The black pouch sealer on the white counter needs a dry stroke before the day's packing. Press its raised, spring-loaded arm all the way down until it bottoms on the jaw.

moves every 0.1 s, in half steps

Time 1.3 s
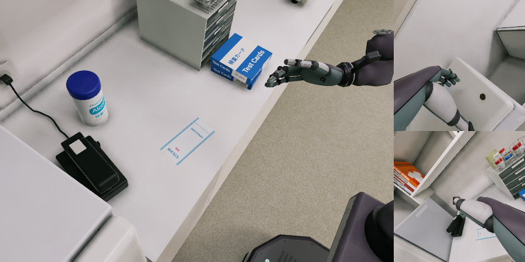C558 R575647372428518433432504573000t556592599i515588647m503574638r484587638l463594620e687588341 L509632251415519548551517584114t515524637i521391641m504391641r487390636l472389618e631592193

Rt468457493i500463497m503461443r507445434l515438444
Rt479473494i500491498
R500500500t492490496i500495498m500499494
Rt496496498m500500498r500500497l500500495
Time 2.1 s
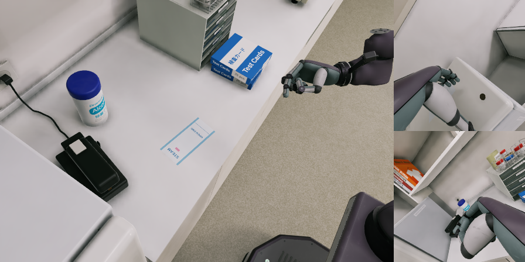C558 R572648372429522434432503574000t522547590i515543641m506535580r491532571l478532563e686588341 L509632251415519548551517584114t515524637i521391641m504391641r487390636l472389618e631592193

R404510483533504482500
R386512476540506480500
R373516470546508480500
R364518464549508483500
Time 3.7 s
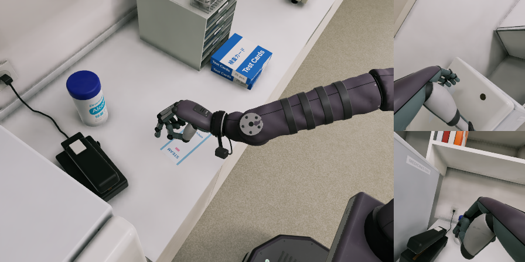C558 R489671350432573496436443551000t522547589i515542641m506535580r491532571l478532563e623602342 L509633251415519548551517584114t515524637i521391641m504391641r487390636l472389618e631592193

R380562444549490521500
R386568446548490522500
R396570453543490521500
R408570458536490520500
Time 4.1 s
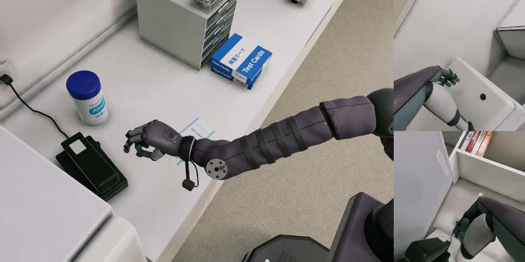C558 R470680342425565510440426531000t522547589i515542641m506535580r491532571l478532563e605617336 L509633251415519548551517584114t515524637i521391641m504391641r487390636l472389618e631592193

R425566469527492514500
R440564477
R456556486
R470548494
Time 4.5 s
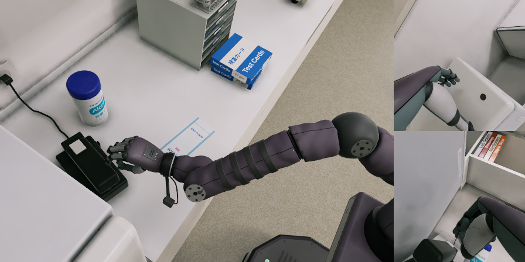C558 R458690338421559515444420520000t522547589i515542641m506535580r491532571l478532563e595631332 L509633251415519548551517584114t515524637i521391641m504391641r487390636l472389618e631592193

R483534498
R494518500500500503500
hold
hold
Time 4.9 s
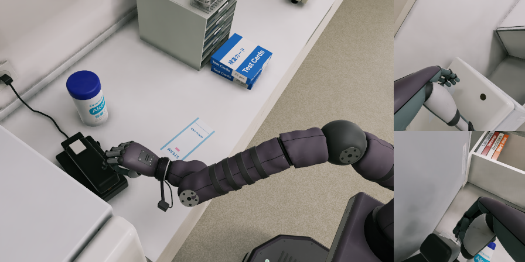C558 R456695338420558515445419519000t522547589i515542641m506535580r491532571l478532563e592636331 L509633251415519548551517584114t515524637i521391641m504391641r487390636l472389618e631592193

hold
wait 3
R504496501
hold
hold
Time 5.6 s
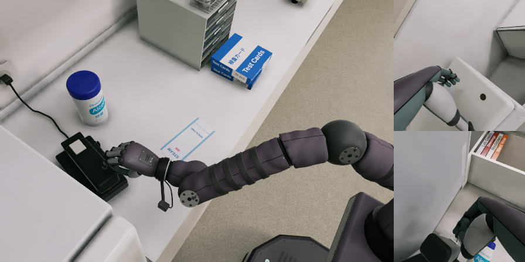C558 R456695338420558515445419519000t522547589i515542641m506535580r491532571l478532563e592636331 L509633251415519548551517584114t515524637i521391641m504391641r487390636l472389618e631592193

hold
R500504500
R497514497
R496528496
R496538496
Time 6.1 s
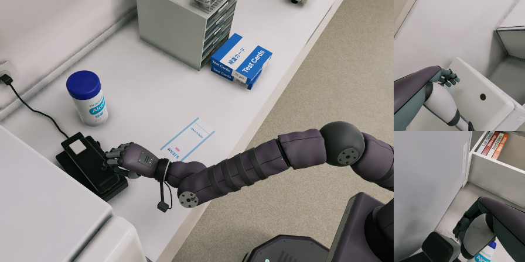C558 R455697337420558515445419519000t522547589i515542641m506535580r491532571l478532563e591638331 L509633251415519548551517584114t515524637i521391641m504391641r487390636l472389618e631592193

R501546496
R507550493
R511552491
R511554491
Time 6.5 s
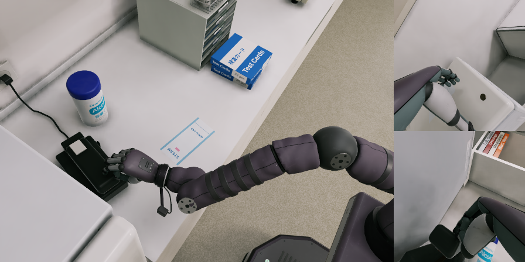C558 R455703336420558515445419519000t522548589i515543641m506535580r491532571l478532563e590642330 L509632251415519548551517584114t515524637i521391641m504391641r487390636l472389618e631592193

R508552494 L501498501
R507548495t500499500
R504544498t500499500i501497499
R503542500i501497498
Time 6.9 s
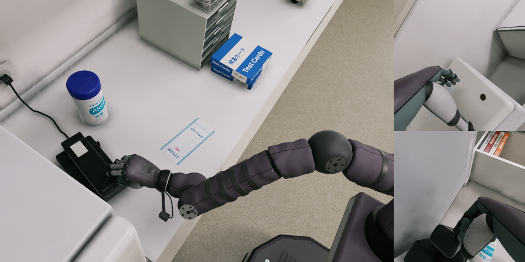C558 R456709335419557515446418519000t522547589i515545642m506535580r491532571l478532563e588645330 L509632251415519548551517584114t515524637i521391641m504391641r487390636l472389618e631592193

R501536501i501496498
R501534501
R501534501
R501534501i500495499
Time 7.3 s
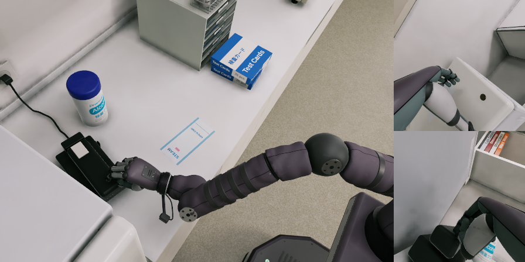C558 R456712335419557516446418519000t522546589i516545641m506535580r491532571l478532563e588648329 L509632251415519548551517584114t515524637i521391641m504391641r487390636l472389618e631592193

R501536501
R500540503
Ri501491497
hold
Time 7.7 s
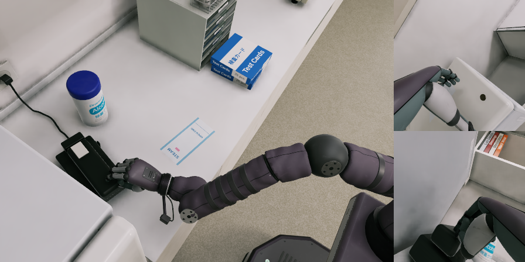C558 R457713335418556516447417519000t522547589i514549643m506535580r491532571l478532563e587649329 L509632250415518548551517584114t515524637i521391641m504391641r487390636l472389618e631592193

Ri502489496
Ri502488495
Ri502487495
Ri502486494
R497532506t499499501
R497524506i503485494
R497512506i503484493
R499496504t499499501i503483493
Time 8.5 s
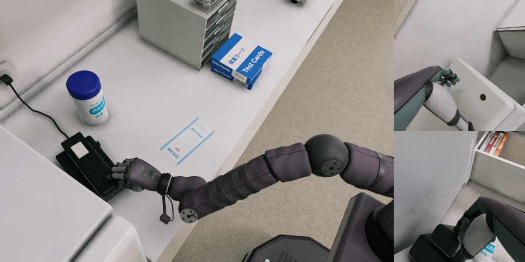C558 R457713335419556516447418519000t522547589i515548642m506535580r491532571l478532563e587648329 L509632250415518548551517584114t515524637i521391641m504391641r487390636l472389618e631592193

R497480506i503483492
R497462506i503483492
R499448507
R498438509t501500499
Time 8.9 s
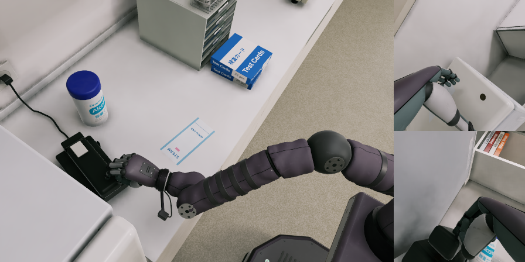C558 R455708336419557516446418519000t521546590i516541640m506535580r491532571l478532563e589644330 L508632251415519549551517584114t515524637i521391641m504391641r487390636l472389618e631592193

R500428506 L504498501
R506416503i502491496
R525402496
R551390492
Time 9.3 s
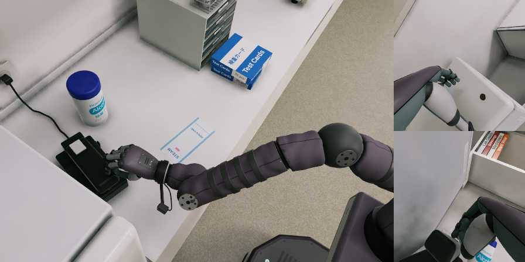C558 R456695337420558515445419519000t522546589i518530635m506535580r491532571l478532563e592636330 L509632251415519548551517584114t515524637i521391641m504391641r487390636l472389618e631592193

R579390488i498508504
R603404483i498510505
R612424481i498510505
R611442483i499503501e577412520
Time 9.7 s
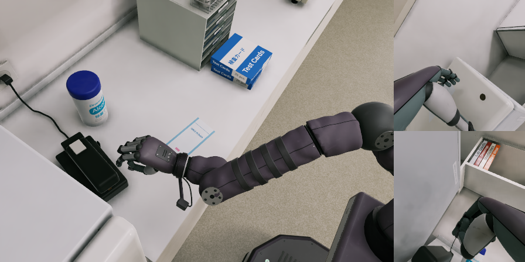C558 R469680334420558515445419519000t522546589i516539640m506535580r491532571l478532563e603618332 L509632251415519549551517584114t515524637i521391641m504391641r487390636l472389618e631592193

R597460483i499503501
R577472487
R555484491
R532490494
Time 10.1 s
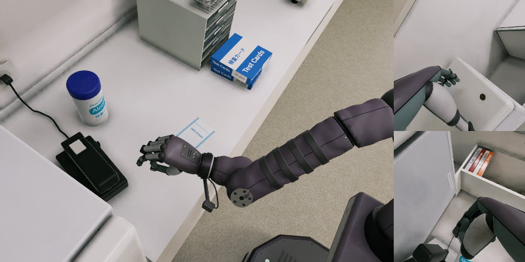C558 R482674332420558515445419519000t522546589i516541641m506535580r491532571l478532563e612609334 L509632251415519549551517584114t515524637i521391641m504391641r487390636l472389618e631592193

Ri500501500
hold
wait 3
Ri500501500
Rt499500510i499510503m500500505r500500501
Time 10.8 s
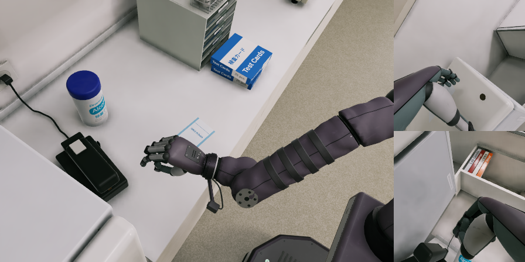C558 R484674331420558515445419519000t522546589i516542640m506535580r491532571l478532563e613608334 L509632251415519548551517584114t515524637i521391641m504391641r487390636l472389618e631592193

Rt498490533i498529505m499502522r500500515l500497507
Rt495461549i499548503m498533550r498514544l498499533
Rt494433536i503548499m497556551r497549561l493529558
Rt496441515i505533497m499565534r496575546l492567551
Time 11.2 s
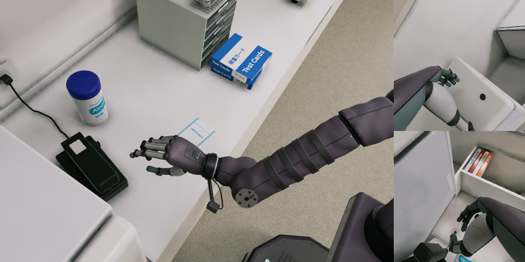C558 R484674331420558515445419519051t517510639i515589645m504564630r489546617l475532600e613608334 L509632251415519548551517584114t515524637i521391641m504391641r487390636l472389618e631592193

Rt499469499i503519496m500536510r499554520l496577520
Rt500489497i504510497m501521501l499551495
Rm500510500r500512499l502517494
Rl501506497
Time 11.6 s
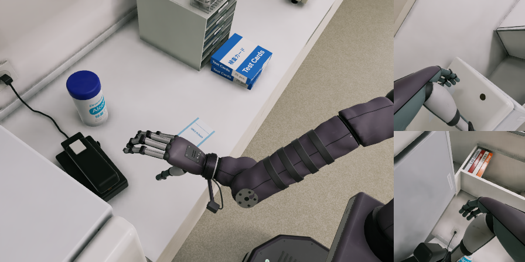C558 R484674331420558515445419519114t516477638i521608640m504607641r488602637l470608620e613608334 L509632251415519548551517584114t515524637i521391641m504391641r487390636l472389618e631592193

Ri500501500
hold
hold
hold
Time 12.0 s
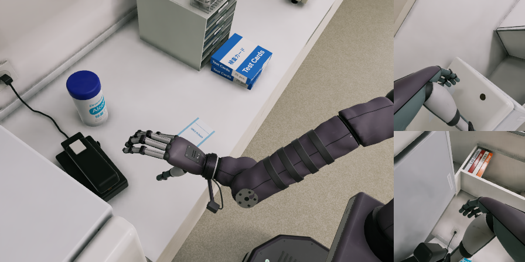C558 R484674331420558515445419519114t516475637i521609640m504610641r487610636l472611618e613608334 L509632251415519548551517584114t515524637i521391641m504391641r487390636l472389618e631592193

hold
hold
hold
hold
